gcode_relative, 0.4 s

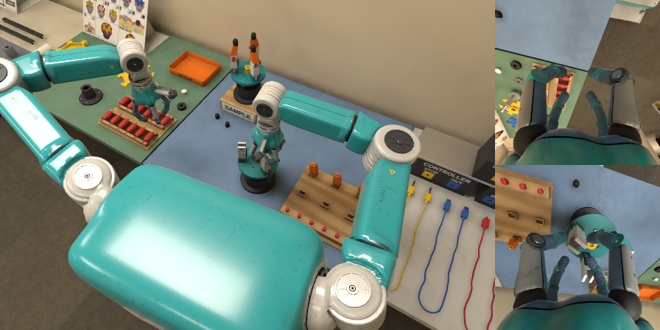R 387 19 194, 0 1 -100, 62 79 1, 44, tips 0 -29 123, 28 0 123, 0 29 123, -28 0 123. L 368 387 225, 0 0 -100, -60 -80 0, 44, tips 0 29 123, 29 0 123, 0 -29 123, -29 0 123. Base. Camera -127 -173 932, 51 25 -82, 42 -91 -2

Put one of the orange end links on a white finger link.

T1 G91 G1 X32.3 Y-34.6 Z34.4 A-0.2 B-0.1 C8.7 S45.6
T1 M100 (index) 1.0 0.0 0.2
T1 M100 (middle) 0.0 1.1 0.0
T2 G91 G1 X0.0 Y0.0 Z0.0 A0.0 B0.0 C0.0 S44.5
